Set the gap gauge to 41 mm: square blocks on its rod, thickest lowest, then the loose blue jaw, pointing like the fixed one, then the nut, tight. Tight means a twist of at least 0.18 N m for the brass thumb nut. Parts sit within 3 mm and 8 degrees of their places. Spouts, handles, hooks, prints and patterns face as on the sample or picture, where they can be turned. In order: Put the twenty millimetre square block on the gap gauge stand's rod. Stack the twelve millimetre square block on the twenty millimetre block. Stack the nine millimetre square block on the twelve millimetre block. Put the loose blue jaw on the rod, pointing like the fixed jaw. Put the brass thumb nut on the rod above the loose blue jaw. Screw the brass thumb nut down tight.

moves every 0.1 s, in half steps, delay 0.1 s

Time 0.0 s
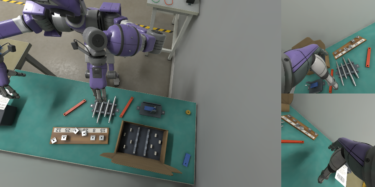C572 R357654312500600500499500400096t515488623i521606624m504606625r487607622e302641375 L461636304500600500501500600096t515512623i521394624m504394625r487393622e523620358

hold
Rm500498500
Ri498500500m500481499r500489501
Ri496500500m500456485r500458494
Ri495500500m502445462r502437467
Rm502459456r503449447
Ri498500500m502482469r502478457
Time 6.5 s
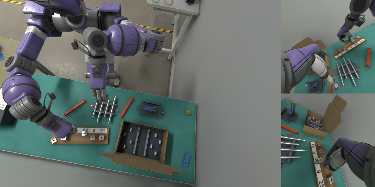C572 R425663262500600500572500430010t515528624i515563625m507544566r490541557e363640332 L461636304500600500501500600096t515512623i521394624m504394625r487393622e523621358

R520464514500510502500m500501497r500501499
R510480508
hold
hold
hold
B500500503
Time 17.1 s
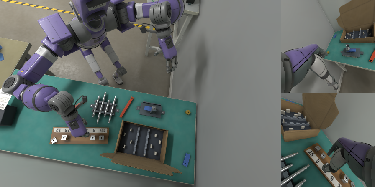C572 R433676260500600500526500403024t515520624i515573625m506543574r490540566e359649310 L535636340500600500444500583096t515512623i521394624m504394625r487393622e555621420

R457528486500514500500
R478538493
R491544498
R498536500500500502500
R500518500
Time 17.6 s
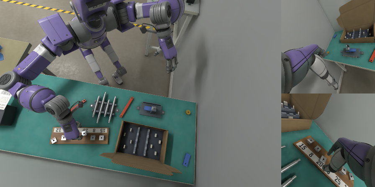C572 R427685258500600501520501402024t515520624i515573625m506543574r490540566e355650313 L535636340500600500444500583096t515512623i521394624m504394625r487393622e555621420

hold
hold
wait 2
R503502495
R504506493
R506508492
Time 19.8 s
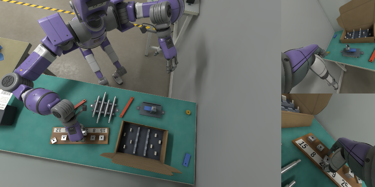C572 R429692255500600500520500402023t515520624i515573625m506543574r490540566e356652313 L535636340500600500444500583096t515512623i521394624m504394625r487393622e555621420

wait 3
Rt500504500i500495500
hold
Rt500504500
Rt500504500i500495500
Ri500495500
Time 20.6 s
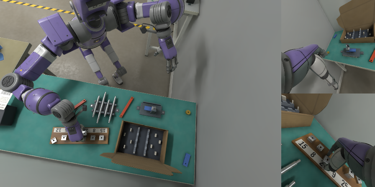C572 R429691255500600499520499402016t515525624i515570626m506543574r490540566e356652313 L535636340500600500444500583096t515512623i521394624m504394625r487393622e555620420

Rt500503500i500494500
Rt500504500i500494500
Ri500493499
Rt500499500i501492499
Rt500505499i501491498m500500499
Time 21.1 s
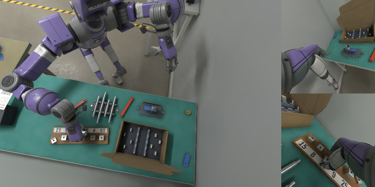C572 R429691255500600499520499402012t515527625i515565626m506543574r490540566e356652313 L535636340500600500444500583096t515512623i521394624m504394625r487393622e555620420

Rt501513496i502486495m500500497r500500497
Rt502521493i503482493
R500490500t502520494m500500497r500500497
R500468500i503482494m500500497r500500497
R504446501m500500497
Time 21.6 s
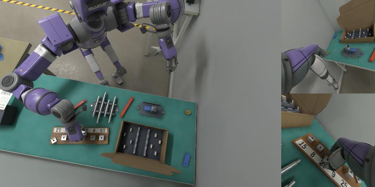C572 R429689255500600500520500402010t515528624i516563625m507544570r490541562e356651312 L535636340500600500444500583096t515512623i521394624m504394625r487393622e555621420

R511436503m500500497r500500497
R525436508500496500500
R543452516500486500500m500500497r500501497
R565466523500474500500
R588476530500468500500m500500497r500501498
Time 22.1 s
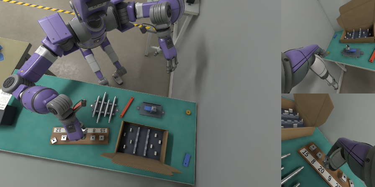C572 R438676258500600500529499404010t515528624i515563625m507544566r490541558e363650308 L535636340500600500444500583096t515512623i521394624m504394625r487393622e555620420

R601482534500464500500e564502469
R606484535500464500500m500501498r500501499e569498470
R608484537500464500500e575496471
R608484537500464500500
R608482537500464500500
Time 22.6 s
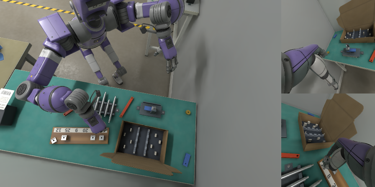C572 R465671267500600500558500418010t515528624i515563625m507545564r490543556e381650301 L535636340500600500444500583096t515512623i521394624m504394625r487393622e555621420

R606482537500464500500
R608484537500464498500
R608484537501464498500
R606484535502464500500e586486499
R608482537500464500500e592482504
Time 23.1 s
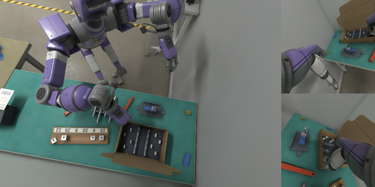C572 R492667276500600501581501441010t515528624i515563625m507545564r490543556e404649298 L535636340500600500444500583096t515512623i521394624m504394625r487393622e555621420

R608482537498464499500e593482510
R608484537500464498500e595484515
R604484536500464498500e594480522
R597484533500466498500
R588486530500470498500
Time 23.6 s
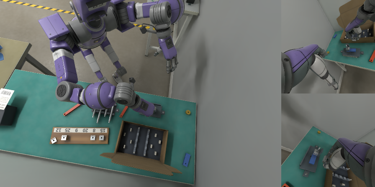C572 R520663286500600500595500470010t515528624i515563625m507545564r490543556e429643303 L535636340500600500444500583096t515512623i521394624m504394625r487393622e555620420

R565496523500478498500
R545508515500486500500
R522524507500494500500
R509528502
R500520500
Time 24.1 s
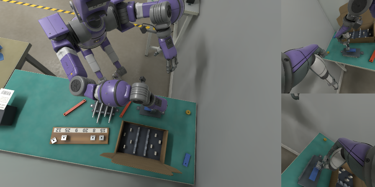C572 R530666289500600501598500481010t515528624i515563625m507545564r490543556e439643307 L535636340500600500444500583096t515512623i521394624m504394625r487393622e555621420

hold
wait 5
R500500500
R500504502
R502506501
R502508500
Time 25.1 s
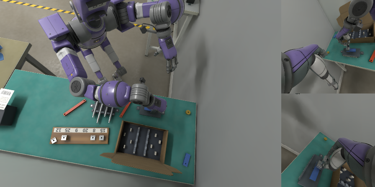C572 R530667289500600501598500481010t515528624i515563625m507545564r490543556e438644307 L535636340500600500444500583096t515512623i521394624m504394625r487393622e555621420

R500508500
R498510500
R500510500
R500500500
hold
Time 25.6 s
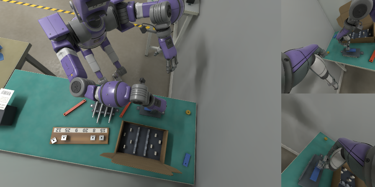C572 R530668289500600500598500481010t515529624i515563625m507545564r490543556e438645307 L535636340500600500444500583096t515512623i521394624m504394625r487393622e555621420

hold
hold
hold
hold
R500498498
R498496499
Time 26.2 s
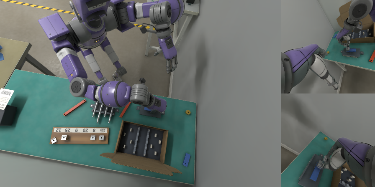C572 R530668289500600501598500481010t515528624i515563625m507545564r490543556e438645307 L535636340500600500444500583096t515512623i521394624m504394625r487393622e555621420

R498500499
R498504499
R500506500
hold
hold
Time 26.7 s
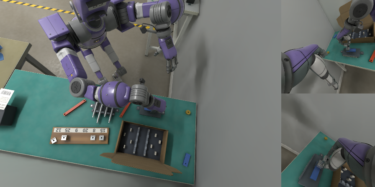C572 R530668289500600501598500481010t516529624i515563625m507545564r490543556e438645307 L535636340500600500444500583096t515512623i521394624m504394625r487393622e555621420

hold
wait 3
R500502500
hold
hold
hold
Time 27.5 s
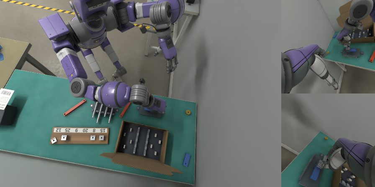C572 R530669289500600501598500481010t515529624i515563625m507545564r490543556e438646307 L535636340500600500444500583096t515512623i521394624m504394625r487393622e555621420

R500506500
R500512500
R498518500
R498520499
R500528498
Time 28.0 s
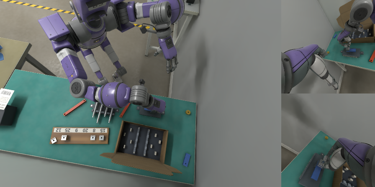C572 R530672289500600500598500481010t516529624i515563625m507545564r490543556e437647307 L535636340500600500444500583096t515512623i521394624m504394625r487393622e555621420

R500534500
R500532500
R500524500
R500514500
hold
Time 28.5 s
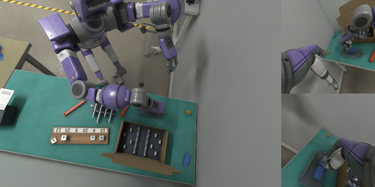C572 R530679289500600500598500481010t516528624i515563625m507545564r490543556e436652306 L535636340500600500444500583096t515512623i521394624m504394625r487393622e555621420

hold
Ri503483494m500500499r500501499
Rt501513497i501491498
Rt500497502i499510503m500500502r500500501
Rt500478503i499526502m500500504r500498505
Rt499464500i499537498m500500507r500498507
Rt500467498i500525498m500499505r500500507
R500500500t500478496i501518496m499500506r500499505
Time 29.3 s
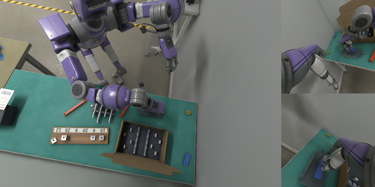C572 R530679289500600500598500481051t515503627i514594627m507544568r490541561e436652306 L535636340500600500444500583096t515512623i521394624m504394625r487393622e555621420

Rm499500503r500499504
Rm500500504
Rm500499504
R500496500t500502501i500493502m500500502
R500478500t500508501i500487501
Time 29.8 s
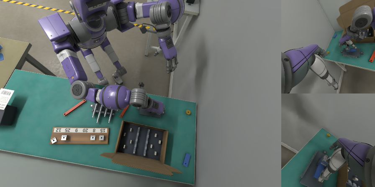C572 R530679289500600501598500481071t515488623i515605624m506543575r490540566e436652306 L535636340500600500444500583096t515512623i521394624m504394625r487393622e555621420

R500456500t500511501i500485498
R496434499t500514501i500489495
R489426497i500489487
R478438493500502500500t500505499i501488485
R465458490500506500500t500501497i501490488
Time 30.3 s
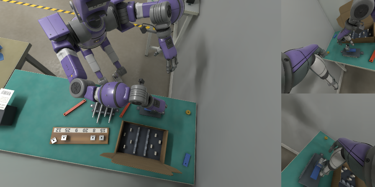C572 R528665289500600500598500481044t515504626i515582616m506544574r490540566e437644306 L535636340500600500444500583096t515512623i521394624m504394625r487393622e555620420

R442480484500510500500t500504493i501497495e449494476
R422492476500514500500t500510485i500498499e424504469
R406506472500516500500t500511484i500498500
R398514470500518500500t500510488
R395514469500518502500t499499502i500497500
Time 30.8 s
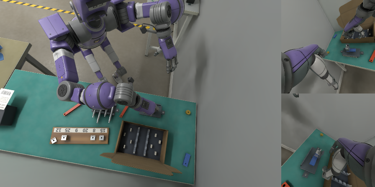C572 R510662284501600500595499470029t516515610i516574608m506544574r490540566e417647299 L535636340500600500444500583096t515512623i521394624m504394625r487393622e555621420

R396514470500516502500t500502502i501494498m500500498r500500498
R393516469500516502500t500502498i500501500m500499500r500500499
R393516469500518500500t501506495i500499499m500499499r500500499e399512501
R393514469502518500500t501508495i501496498m500500497r500500497e399504507
R396514470502518501500t501501499i500501501m500500501r500500501
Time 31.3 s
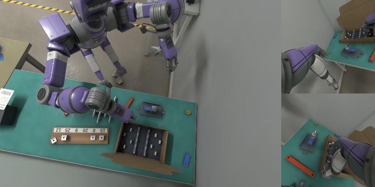C572 R486666276501600499590499457023t516520608i517572607m506543574r490540565e397650298 L535636340500600500444500583096t515512623i521394624m504394625r487393622e555621420

R393514469500518502500
R393516469500518502500
R395514469500516500500
R398514470500516500500
R393514469500518500500
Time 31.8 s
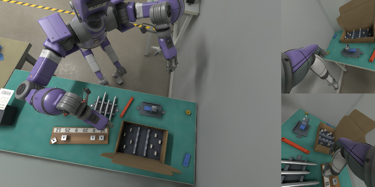C572 R456670268501600500581499442022t517521607i517573608m506543575r490540566e368651305 L535636340500600500444500583096t515512623i521394624m504394625r487393622e555621420

R394514471500518502500
R395514469500518502500
R396516470502518500500
R395514469500518500500
R395514469500518500500
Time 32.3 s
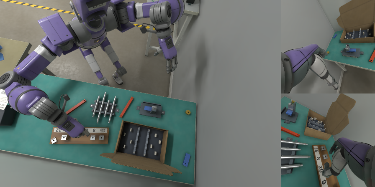C572 R428674260501600500571500430022t517521607i517573608m506543575r490540566e350647317 L535636340500600500444500583096t515512623i521394624m504394625r487393622e555621420

R396516470500516500500
R393516469500518500500
R396514470500518502500
R400514470500518502500
R413514474500514500500
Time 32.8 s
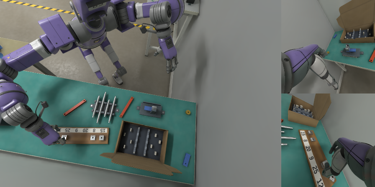C572 R401677252500600500559500419022t517521607i517573608m506543575r490540566e339640329 L535636340500600500444500583096t515512623i521394624m504394625r487393622e555621420

R427516479500512500500
R449522486500508500500
R469532491500506500500
R486540495
R496542499
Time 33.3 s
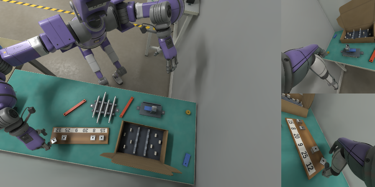C572 R387683248501600500552500415022t517521607i517573608m506543575r490540566e336637333 L535636340500600500444500583096t515512623i521394624m504394625r487393622e555621420

R500530502
hold
hold
hold
hold
R504510493
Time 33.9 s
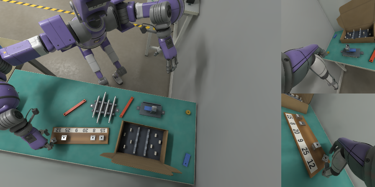C572 R387688248501600500552500415022t517521607i517573608m506543575r490540566e336637333 L535636340500600500444500583096t515512623i521394624m504394625r487393622e555621420

R509522487
R509528487
R506528490
R503522495
R502520500
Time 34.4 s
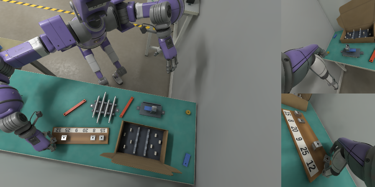C572 R388694246501600500552500415022t517521607i517573608m506543575r490540566e338640330 L535636340500600500444500583096t515512623i521394624m504394625r487393622e555621420

R500512500
hold
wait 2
Rt500505500i500495500
hold
Ri500494500
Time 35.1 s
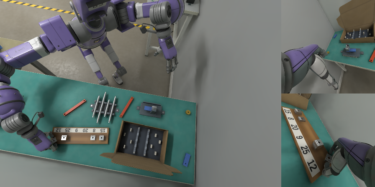C572 R389696246501600500552500415017t517524607i517569608m506543575r490540566e338640330 L535636340500600500444500583096t515512623i521394624m504394625r487393622e555621420

Ri501494500
Rt501501500i501494500
Rt501502500i501494500
Ri500499499
Rt499502499i500497498m500500499r500500499
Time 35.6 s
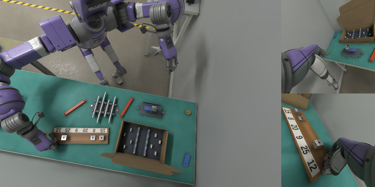C572 R388696246501600500552500415012t518526607i518563609m506543575r490540566e338640330 L535636340500600500444500583096t515512623i521394624m504394625r487393622e555621420

Rt500505497i501494496m500500497r500500497
Rt500507497i502491496
R500488500m500500497r500500497
R500466500t500508497i502489496m500500497r500500497
R502442501m500500497
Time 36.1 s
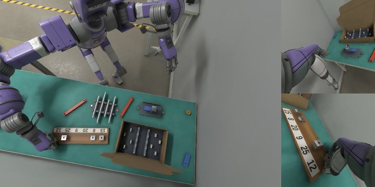C572 R388693246501600500552500415011t518528607i518564608m506543570r490541562e338639330 L535636340500600500444500583096t515512623i521394624m504394625r487393622e555621420

R507426502m500500497r500500497
R518424506500498500500
R533442510500494500500m500500497r500501497
R553460515500490502500
R576474522500486502500m500500497r500501498
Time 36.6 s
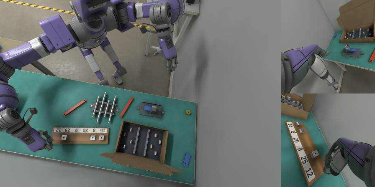C572 R395677248500600500555500417010t518528607i518564609m506543566r490541558e339640328 L535636340500600500444500583096t515512623i521394624m504394625r487393622e555621420

R594482528500484500500
R603488532500482500500m500501498r500501498e532522461
R607492533500480500500e537520460
R607490531500482498500
R609492532501482498500
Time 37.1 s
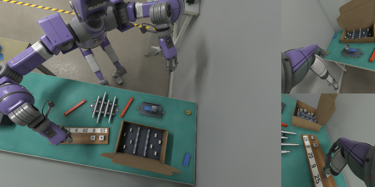C572 R421674256500600500568500426011t518528607i518564609m506544564r490543556e348646318 L535636340500600500444500583096t515512623i521394624m504394625r487393622e555621420

R609492532502482500500
R605492533500482500500
R605490533500482500500
R607490533500482500500e574510459
R609492532500482500500
